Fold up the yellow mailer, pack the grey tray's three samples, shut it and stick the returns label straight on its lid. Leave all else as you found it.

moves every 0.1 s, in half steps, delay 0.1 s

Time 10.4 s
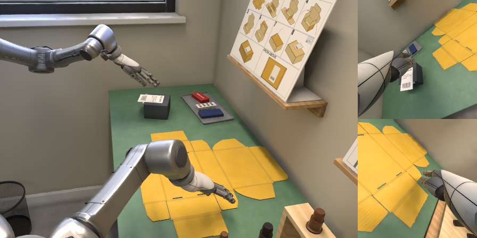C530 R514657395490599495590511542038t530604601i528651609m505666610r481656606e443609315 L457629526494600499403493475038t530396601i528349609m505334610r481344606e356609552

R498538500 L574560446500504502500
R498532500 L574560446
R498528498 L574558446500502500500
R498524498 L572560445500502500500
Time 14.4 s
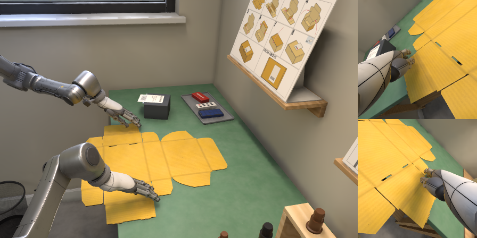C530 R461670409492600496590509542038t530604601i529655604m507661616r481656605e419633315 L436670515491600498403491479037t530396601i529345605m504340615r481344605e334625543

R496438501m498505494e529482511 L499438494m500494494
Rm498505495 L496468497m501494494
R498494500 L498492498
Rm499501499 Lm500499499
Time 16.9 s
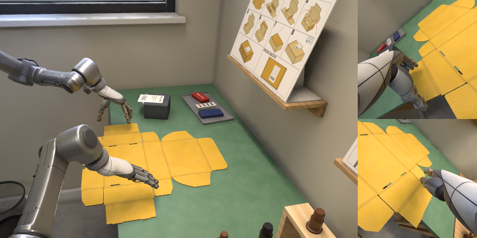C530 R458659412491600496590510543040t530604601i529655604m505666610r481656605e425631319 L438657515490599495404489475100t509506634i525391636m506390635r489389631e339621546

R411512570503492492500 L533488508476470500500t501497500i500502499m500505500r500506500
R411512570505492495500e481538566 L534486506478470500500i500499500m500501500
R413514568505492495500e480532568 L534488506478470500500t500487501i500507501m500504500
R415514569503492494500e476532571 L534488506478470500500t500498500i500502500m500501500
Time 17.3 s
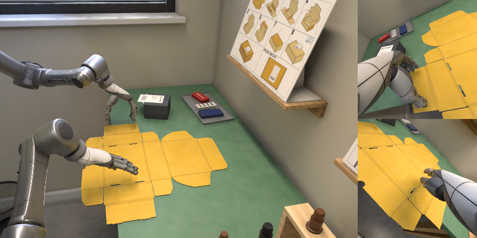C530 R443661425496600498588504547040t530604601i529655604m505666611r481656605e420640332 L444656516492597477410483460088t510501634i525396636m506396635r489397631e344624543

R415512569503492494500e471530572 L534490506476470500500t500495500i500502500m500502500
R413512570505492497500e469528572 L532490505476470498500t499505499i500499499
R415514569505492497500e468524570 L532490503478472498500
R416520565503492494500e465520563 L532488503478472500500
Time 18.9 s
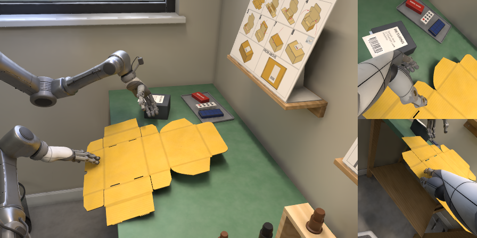C530 R404681455505600503582494556041t530604601i529655604m504668608r481656605e403652356 L475647519537559428466437430084t511499634i525399635m506399635r489398631e365634526

L532490501478470498500
Rm500496504 L530490501478470500500
L527490498478472500500
Rm500497504 L516494499
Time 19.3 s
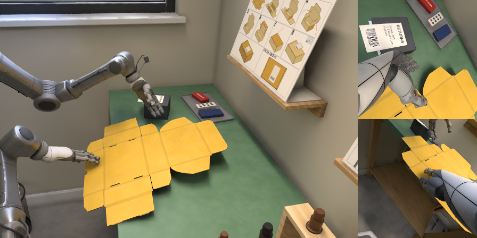C530 R404681455505600503582494556040t530604601i529655604m505667609r481656605e403652356 L483645519553547429481425436084t511499634i525399635m506399635r489398631e370636520

Rm500497504 L504496499496494499500
hold
hold
hold
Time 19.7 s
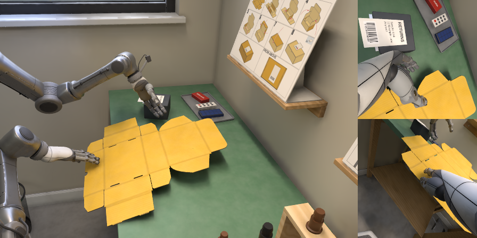C530 R404681455505600503582494556040t530604601i529655604m505666610r481656605e403652357 L485644520558542431486421440084t511499634i525399635m506399635r489398631e372636518

L513504496494490499500
L525514494486482500500
Rm500498502 L532546489488486500500
L531570485
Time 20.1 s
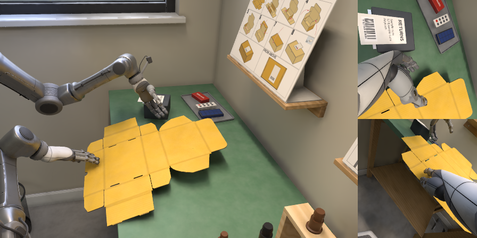C530 R404681455505600503582494556040t530604601i529655604m505665611r481656605e403652356 L488645519562539432489418443084t511499634i525399635m506399635r489398631e373637516

L526556466500498500500
L522522445e513508472
L519500434
L518498432
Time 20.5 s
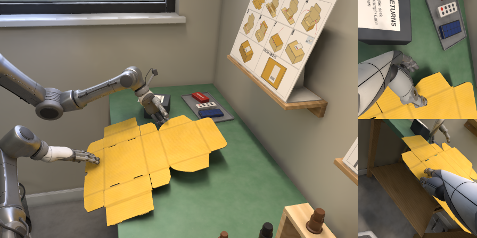C530 R404681455505600503582495556040t530604601i529655604m505665610r481656605e403652357 L494656513564537433491417445084t511499633i525399635m506399635r489398631e376639510

Rm500498502 L517498436
L516494444
L510486463
R498498498 L506480479
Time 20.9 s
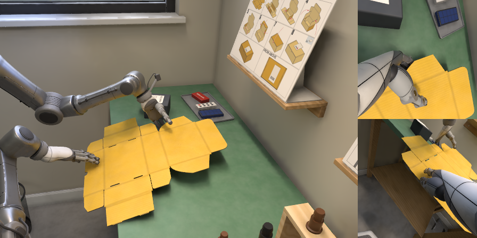C530 R404681455505600503582495556040t530604601i529655604m505666610r481656605e403652357 L498656500564538433491417445084t511499633i525399635m506399635r489398631e379640503

R498480498 L501484492
R502462498
R512456502m500501499
R527460507m500502498e526490515
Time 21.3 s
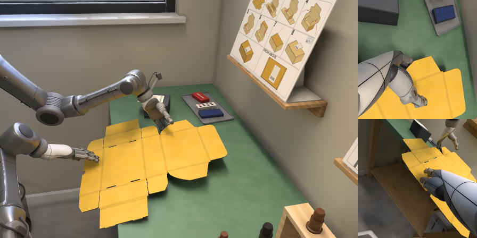C530 R404677455504600503582495556039t530604601i529655604m505664612r481656605e403652357 L499653498564538433491417445084t511499634i525399635m506399635r489398631e380640502

R555472513e543482511
R580486518e550478506
R590494519e550476502
R586498519e545478499
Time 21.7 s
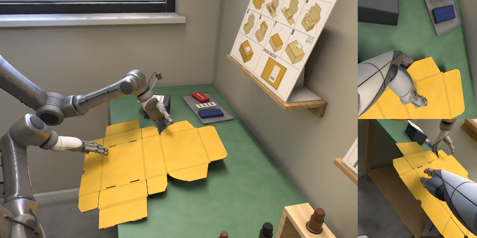C530 R415672458504600502582496557040t530604601i529655604m505665610r481656605e410649360 L499653498564538433491417445084t511499633i525399635m506399635r489398631e380640502

R561512512502500498500e529486495
R534530506
R514542500
R506544499
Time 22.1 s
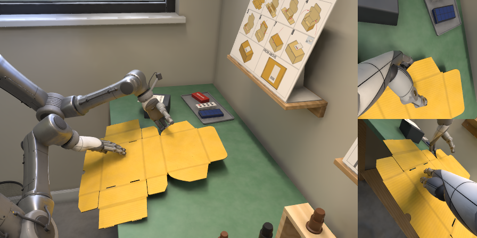C530 R429674461504600503582495557040t530604601i529655604m505666610r481656605e417646360 L499653498564538433491417445084t511499633i525399635m506399635r489398631e380640502

R502532498 Li500501501
Li500502501
hold
R500514498m499495506r500498502 Li500504501
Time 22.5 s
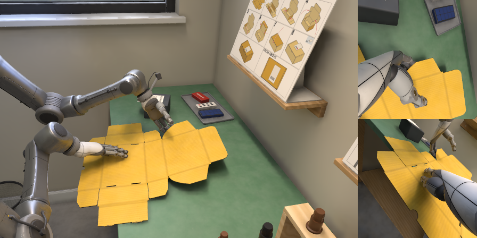C530 R430679461507600505582491556040t531607598i529656604m505669605r481658604e415647358 L499653497564537433491417445085t511499633i525397635m506399635r489398631e380640502

Rt499497504m499495507 L499500496
Rm499494507r500498503 L495506479505512495500i500503500
Ri500499501m500493508r500497503 L492512462508524487500i499503500
Rm500492509 L485498467511528482500
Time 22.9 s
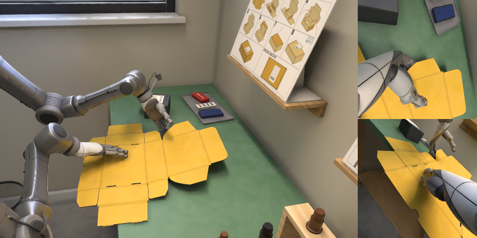C530 R430679461508600506582490556039t531608598i529656604m504669606r481658604e415647357 L499654496563538432488418444084t511499633i526398636m506399635r489398631e380641502

Ri500499501m501492509r501498502 L479478480514526476500i499504500
Rt499495505i500499501m502492509r501498502 L475464492515524474500
Rt499495506m502491510r502498503 L473460493515524474500e464504530
Rt498494507 L470460495513522474500
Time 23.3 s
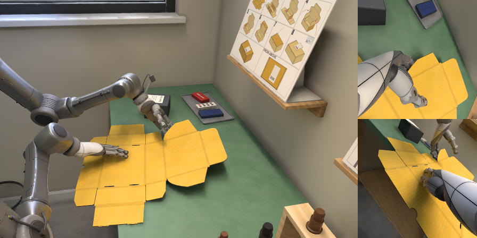C530 R430679461508599506582490556039t531607598i529655604m503668607r480657605e415647357 L495651491555535424465427441084t511499633i525398635m506399635r489398631e373643505

Rm502490511 L468462497513522472500i500505501
Rt499495506m502489512 L466464496511524471500
L462466496511524471500i500506501
Rm502488513 L458470495511522471500i500507501
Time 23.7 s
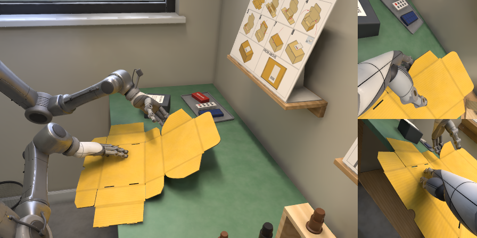C530 R430678461509599506582489556041t530604601i529655605m504668607r481657605e415647357 L488643491549533419443442442085t511499633i524397635m506398635r489398631e365644511

Rm503487513 L456474495509522471500i500508501
Rm503487514 L454476494509524471500
Rm503486514 L452480494509524471500i501509501
Ri500501499 L450486494507522471500
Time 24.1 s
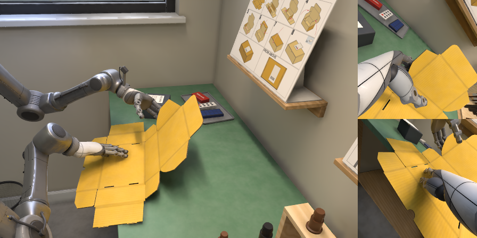C530 R430678461510599507582488556041t530604602i529654605m504668607r481657605e415647357 L480638490543531415426458447085t511499633i524397635m506398635r489398631e354644516

Rm503486515r502498502 L448490493507522471500i501509501
Rt499497503m503486515 L448494493507522471500m501502499
Rm503485515r502498502 L446498495507524471500m500501500
L442502496507524471500
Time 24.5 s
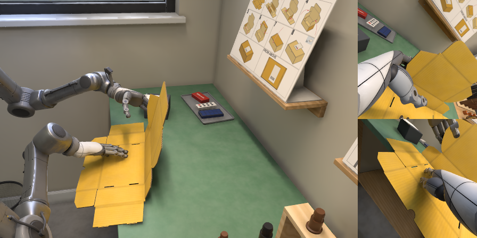C530 R430678461509599507582488556041t530604601i529655604m504668608r481656606e415647357 L468636489535528411411481459083t511499633i525401635m507399635r489398631e342643521

Rt499497504m503485515 L438506497509524471500i500504501
Rt499497503m503485515r501499501 L436510497509524471500i500503501
Rt499496505 L436514497509524473500i500502501
Rt499495506 L436522497509526473500i500501500
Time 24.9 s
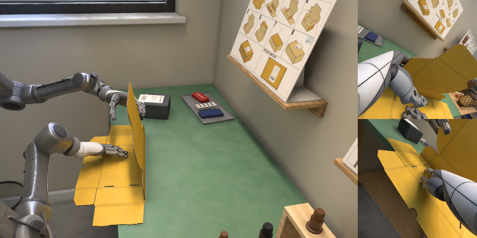C530 R430678461509599506582489556039t531606599i529655604m504666610r482655607e415647357 L456637489527527408404500472082t511499633i525403636m506399635r489398631e330639528

Rm504486514 L438530497509526473500i501500500
Rt498494507r499500500 L441536498509526473500i501499499
Rm504486513 L447540499506526475500i500497499
Rt498493508m504485514r499501499 L451544500506524475500i499496499r500502501
